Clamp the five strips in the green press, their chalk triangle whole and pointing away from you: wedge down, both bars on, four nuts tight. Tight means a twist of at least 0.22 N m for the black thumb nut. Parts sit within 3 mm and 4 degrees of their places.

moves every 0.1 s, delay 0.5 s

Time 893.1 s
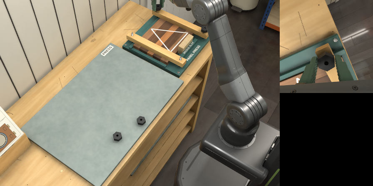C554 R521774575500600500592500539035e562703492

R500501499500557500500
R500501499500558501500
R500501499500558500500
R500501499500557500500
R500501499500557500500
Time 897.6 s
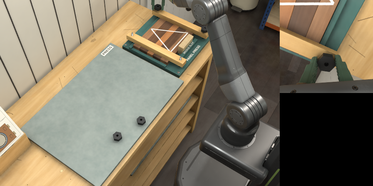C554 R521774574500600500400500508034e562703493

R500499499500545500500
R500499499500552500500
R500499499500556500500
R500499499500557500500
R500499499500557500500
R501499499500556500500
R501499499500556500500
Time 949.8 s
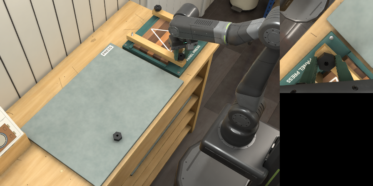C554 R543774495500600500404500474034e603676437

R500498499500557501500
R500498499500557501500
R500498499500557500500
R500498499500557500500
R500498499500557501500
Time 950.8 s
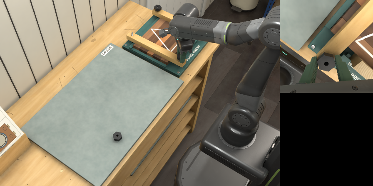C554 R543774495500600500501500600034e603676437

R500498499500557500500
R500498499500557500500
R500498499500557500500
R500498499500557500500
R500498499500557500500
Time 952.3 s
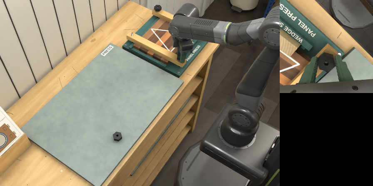C554 R543774495500600500503500400034e603676437

R500500500500475500500
R501500500500464500500
R501500500500455500500
R500500500500449500500
R500500500500447500500
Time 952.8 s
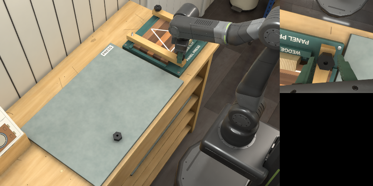C554 R543774495500600500478500402043e603676437

R500500500500446500500
R500500500500446500500
R500500500500446500500
R500500500500446500500
R501499499500446500500
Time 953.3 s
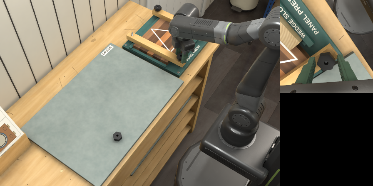C554 R543774495500600500556500417043e603676437

R501499499500446500500
R500500500500446500500
R500500500500446500500
R500500500501446500500
R500499500501446500500
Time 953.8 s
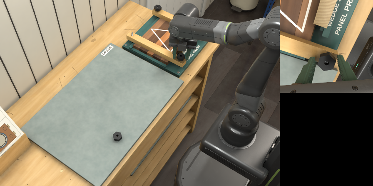C554 R543774495500600500600500502043e603676437

R500500500500446500500
R500500500500447500500
R500500500500447500500
R501499500500446500500
R501500500500446500500
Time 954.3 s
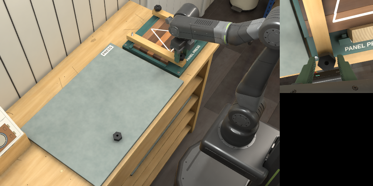C554 R543774495500600500552500585043e603676437

R500500499501446500500
R500500499501446500500
R500499500500446500500
R500499500500446500500
R500500500500446500500
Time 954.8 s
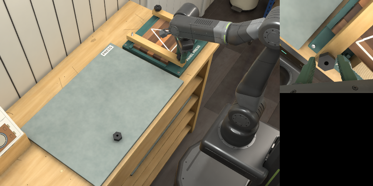C554 R543774495500600500458500591043e603676437

R500500500500448500480
R500500500500455500500
R500500500500464500500
R501500500500479500500
hold
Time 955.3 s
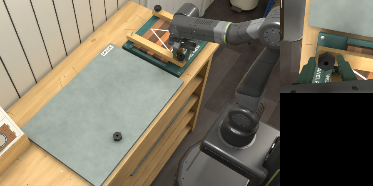C554 R543774495500600500401500514043e603676437

hold
hold
hold
hold
hold
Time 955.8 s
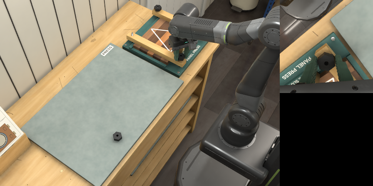C554 R543774495500600500408500462035e603676437

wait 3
R500500499500514500500
R500500499500529500500
R500500499500541500500
R500500500500549500500
R500500500500553500500
R500500500500554500500
R500500499500554500500
R500500499500554500500
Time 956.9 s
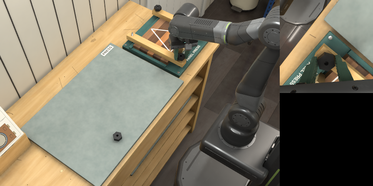C554 R543774495500600500400500498034e603676437

R500500499500554500500
R500500499500554500500
R500500499500554500500
R500500499500554500500
R500500499500554500500
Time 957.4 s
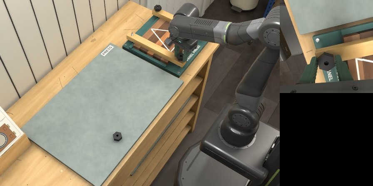C554 R543774495500600500443500582034e603676437

R500500499500554500500
R500500499500554500500
R500500499500554500500
R500500499500554500500
R500500499500554500500
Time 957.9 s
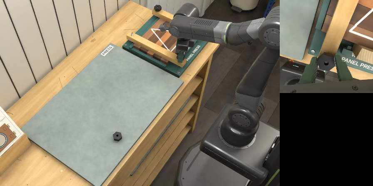C554 R543774495500600500537500593034e603676437

R500500499500554500500
R500500499500554500500
R500500499500554500500
R500500499500554500500
R500500499500554500500
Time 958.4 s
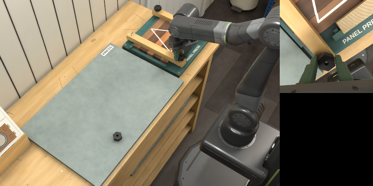C554 R543774495500600500598500520034e603676437

R500500499500554501500
R500500499500554501500
R500500499500554501500
R500500499500549501500
R500500499500542501510
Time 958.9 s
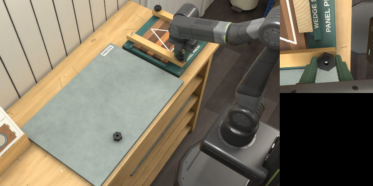C554 R543774495500600500570500429034e603676437

R500500499500531501509
R500500499500520500500
R500500499500504500500
R500500500500489501500
R500500500500474501500
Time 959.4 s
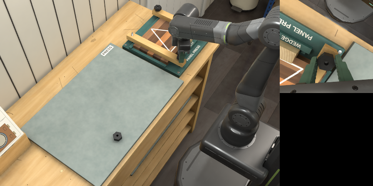C554 R543774495500600500486500401034e603676437

R500500500500464500500
R500500500500455500500
R500500500500449500500
R500500500500447500500
R500500500500446500500
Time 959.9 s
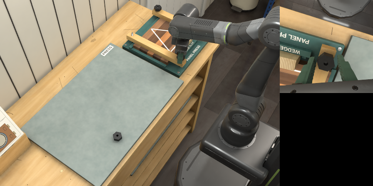C554 R543775495500600500488500401043e603676437

R501499500500446500500
R501499500500446500500
R500500500500446500500
R500500500500446500500
R500500499500446500500
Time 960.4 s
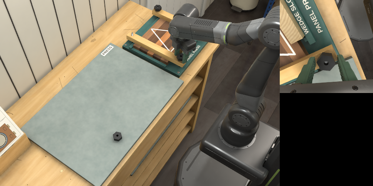C554 R543775495500600500571500430043e603676437

R500500499500446500500
R500500500500446500500
R500499500500446500500
R500499500500446500500
R500500500500446500500
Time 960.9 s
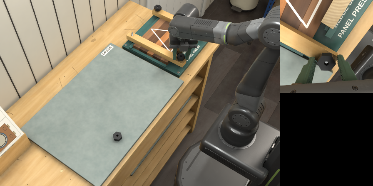C554 R543775495500600500598500522043e603676437

R501500500500446500500
R501500500500446500500
R500500500500446500500
R500500500500446500500
R500500499501446500500
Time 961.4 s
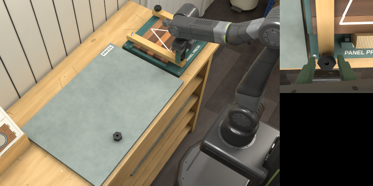C554 R543775495500600500535500594043e603676437

R500500499501446500500
R500499500500446500500
R500499500500446500500
R501500500500446500500
R501500500500448500480
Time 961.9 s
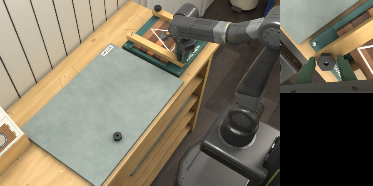C554 R543775495500600500440500580043e603676437

R500500500500455500500
R500500500500464500500
R500500500500480500500
R500500500500493500500
hold
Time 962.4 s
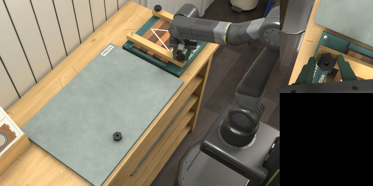C554 R543775495500600500400500495043e603676437

hold
hold
hold
R500500500500514500500
R500500500500529500500
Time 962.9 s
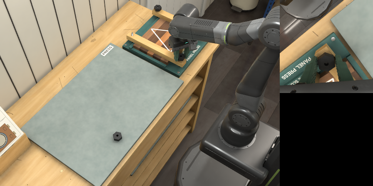C554 R543775495500600500408500462035e603676437

R500500500500541500500
R500500500500549500500
R500500500500553500500
R500500500500554500500
R500500500500554500500
R500500500500554500500
R501500500500554501500
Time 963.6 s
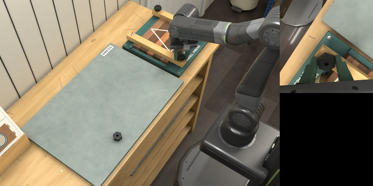C554 R543775495500600500400500507035e603676437

R501500500500554501500
R501500499500554500500
R501500499500554500500
R501500499500554500500
R501500499500554500500
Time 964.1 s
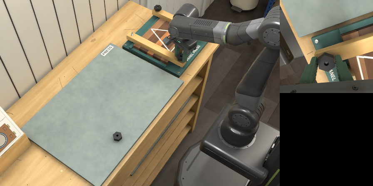C554 R543775495500600500451500587035e603676437

R501500499500554500500
R501500499500554500500
R501500499500554500500
R501500499500554500500
R500500499500554500500
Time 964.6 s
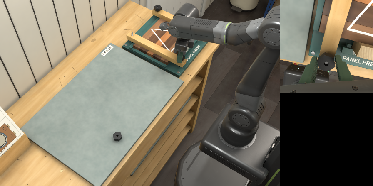C554 R543775495500600500546500589035e603676437

R500500499500554500500
R500500499500554500500
R500500499500554500500
R500500499500554500500
R500500499500554500500
